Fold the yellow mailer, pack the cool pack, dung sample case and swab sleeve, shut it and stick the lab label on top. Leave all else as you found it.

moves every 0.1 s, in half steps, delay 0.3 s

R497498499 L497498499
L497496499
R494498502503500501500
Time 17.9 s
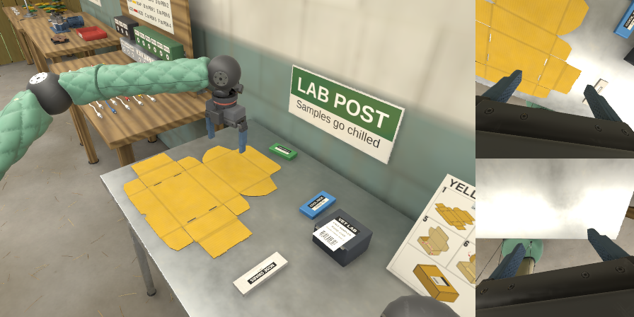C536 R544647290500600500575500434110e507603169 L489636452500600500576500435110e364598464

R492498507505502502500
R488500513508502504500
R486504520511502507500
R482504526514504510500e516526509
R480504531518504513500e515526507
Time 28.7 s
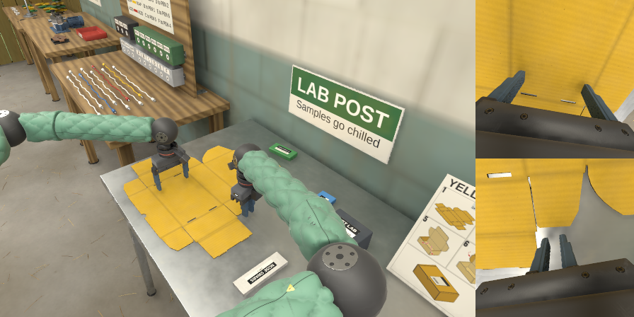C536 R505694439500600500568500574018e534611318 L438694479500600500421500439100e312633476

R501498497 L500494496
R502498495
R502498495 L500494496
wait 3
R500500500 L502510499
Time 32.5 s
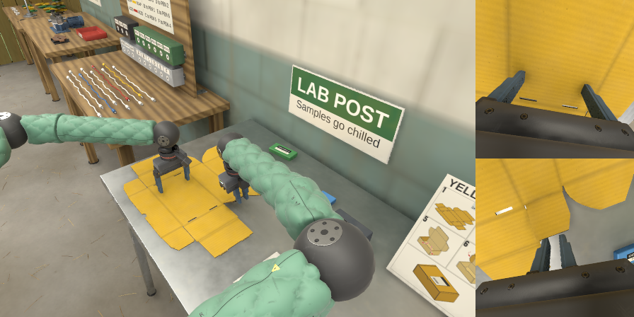C536 R499684447512599508583485553017e528602324 L439698479500600500421500438100e313635476

R453524558495492508500e456544576
R460542549e462544563
R475550531e472540546
R488546515e483536530
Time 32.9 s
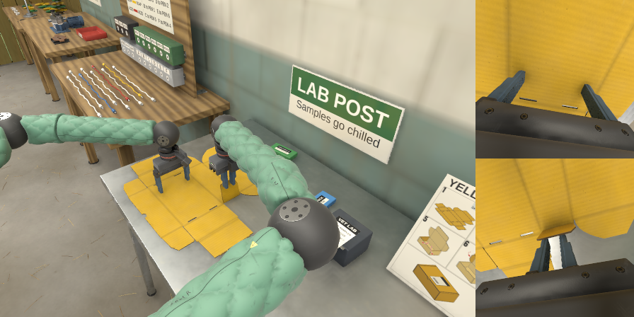C536 R488682461501600500580499560018e520606340 L439698479500600500421500438100e313635476

R499532503
R498520490
R482500468500496500500
R463482446500492500500e517490477
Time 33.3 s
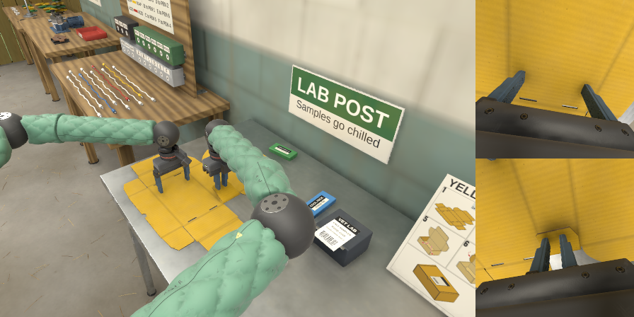C536 R482692469500600500579500561018e515612348 L439698479500600500421500438100e313635476

R453474426500492500500e523476464
R456476410500492500500e530480455
R466488402500492500500e534490449
R473496397499492503500e535490444
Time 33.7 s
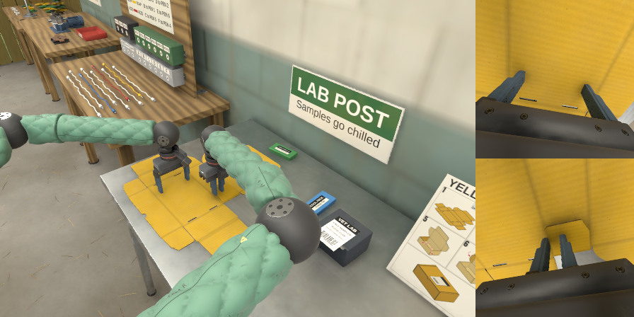C536 R478693463500600500578500563018e517612345 L439698479500600500421500438100e313635476

R474498396499492503500
R477498398498494501500
R476500394498494501500e530496444
R476500396498492501500e527494445
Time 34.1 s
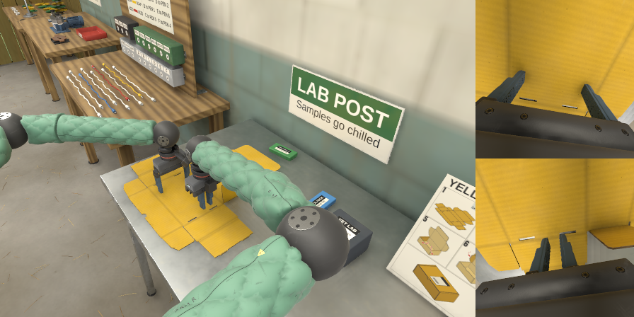C536 R470690442500600501573499568018e525606332 L439698479500600500421500438100e313635476

R477500398498492501500e525498446
R480506405498494501500e522504451
R486520435e516512473
R493534469500498500500
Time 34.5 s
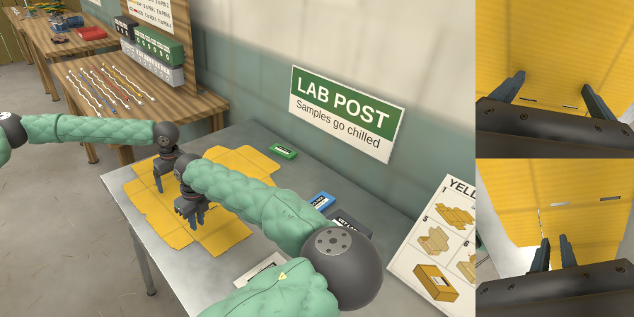C536 R464691420500600500570500572018e532603318 L439698479500600500421500438100e313635476

R498526490
hold
hold
hold
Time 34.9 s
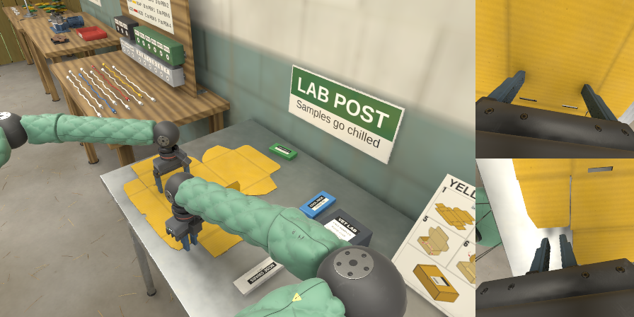C536 R461695406500600500567499574018e536604311 L439698479500600500421500438100e313635476

R501504502
R500510506500498500500
R496510508
R494502507
R492498507
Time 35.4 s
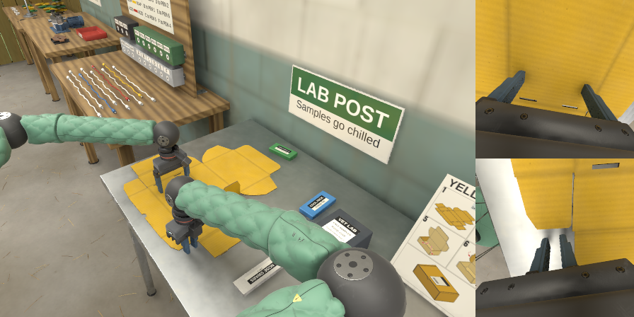C536 R461697406500600500567500574018e536605311 L439698479500600500421500438100e313635476

R493498509500502500500
R494496507503512497500
R491494505507522495500
R491492505510528492500e490484512
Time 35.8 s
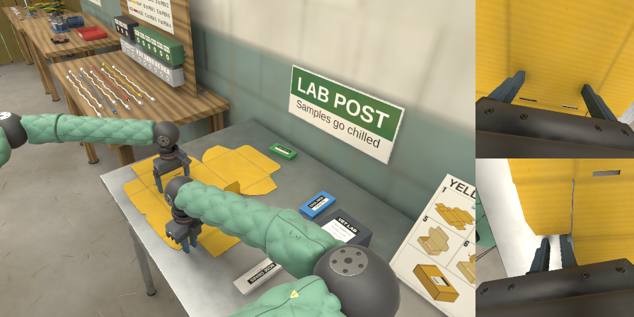C536 R460698408500600500567500575018e535606313 L439698479500600500421500438100e313635476

R491492505513530489500
R491484505515522490500
R494476507514512493500
R492464512509506495500
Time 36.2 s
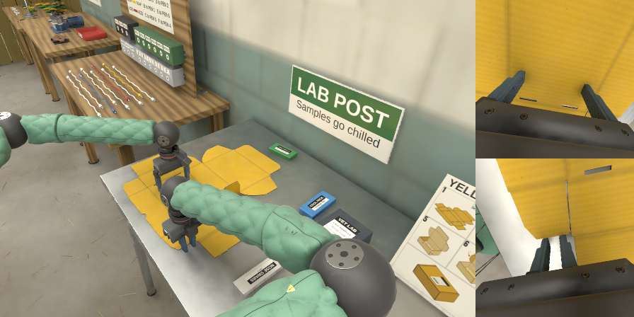C536 R460698408505600502577495564018e533603315 L439698479500600500421500438100e313635476

R485456518
R479450529
R470452541500500506500e481486528
R460458553497498510500
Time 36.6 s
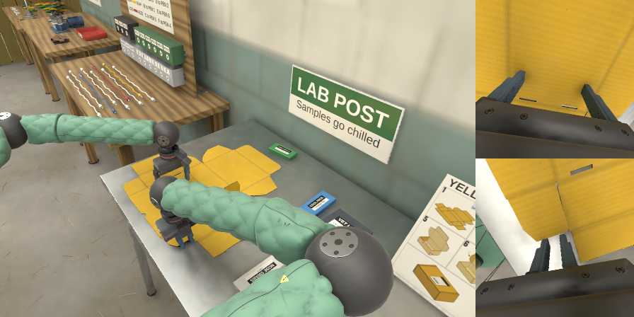C536 R458693409513599508582485555018e531598316 L439697479500600500421500439100e313635476

R453470562494494513500
R450486566490490514500
R451502563490488514500e469534571
R455526557495492510500e469536567
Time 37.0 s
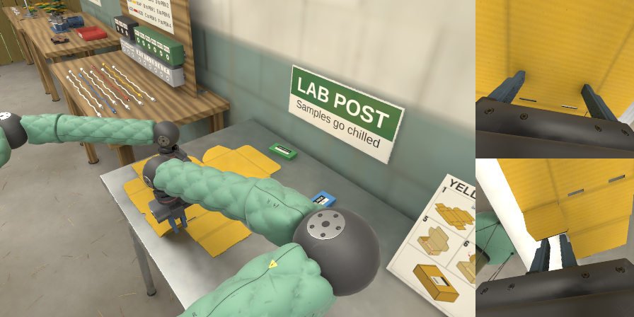C536 R453683416510599506582489556018e527594322 L439698479500600500421500439100e313635476

R460542547e470540562
R473550531e476538550
R485546516
R498534501
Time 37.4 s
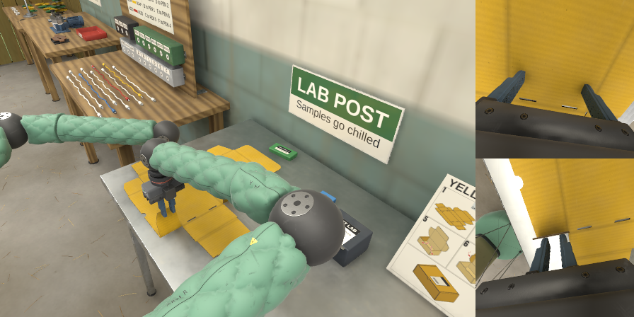C536 R442684430500600499579500562018e520599336 L439698479500600500421500439100e313635476

R509522497
R536498510
R562480528500500500540
R568478539500500500540e505506496
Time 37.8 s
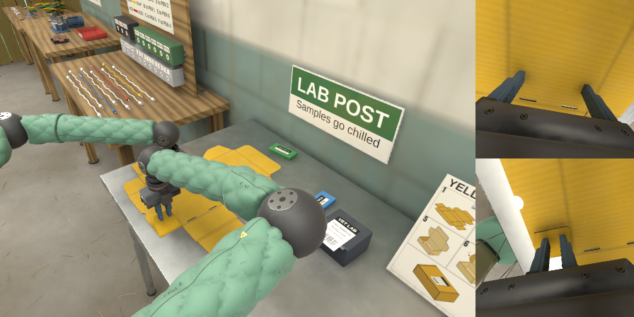C536 R438694435500600500579500562018e517604342 L439698479500600500421500439100e313635476

R562486541500500500540e500510504 L500516494
R546494538500500500540e494514513 L500490500
R533500532502500499540 L500462511
R528500528501500497532 L500456545500504500500e511482500
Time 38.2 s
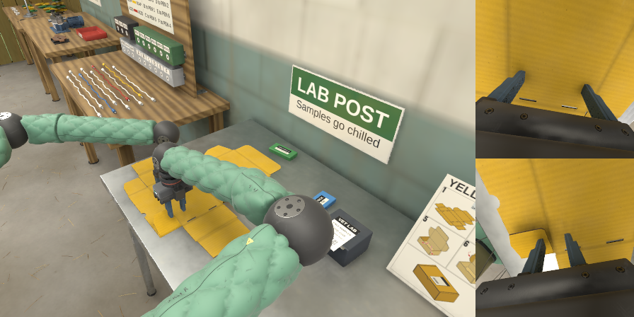C536 R449692440499600500579501562045e520606340 L439698479500600500421500439100e313635476

R524502525 L499470577500510500460
R518516519 L497488595500510500460
R513532512 L499496601500510500460
R506532504 L501496600502510499460
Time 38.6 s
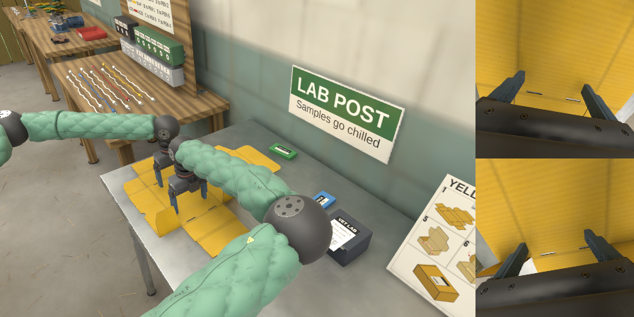C536 R458692448500600500579500562100e519607341 L439693484500600500420500440100e313632476

R502524499 L500496598502510499460e537504501
R499518496e494520513 L497494597502510499460
R499522496 L498500592502510499474
L500520562
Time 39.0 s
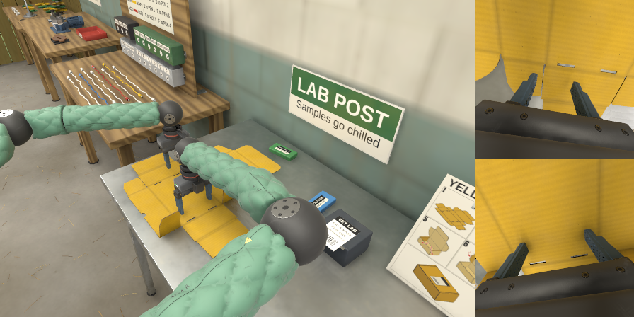C536 R461697452500600500579500562099e519611343 L439692506500600499415499447060e316632476

R499524496 L500536528502504499500
L502526506
hold
hold
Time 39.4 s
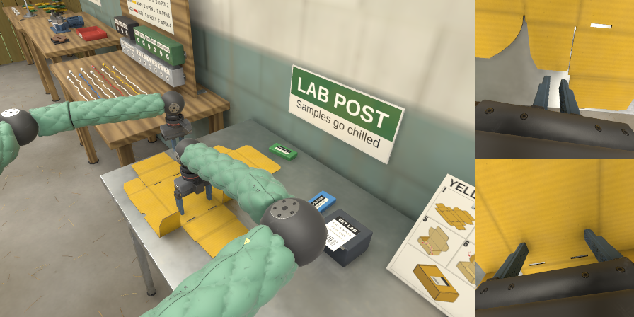C536 R461697452500600500579500562099e518611343 L439693524500600499412500452017e321632476

hold
L504504499
L506510500500502500500
L507506495
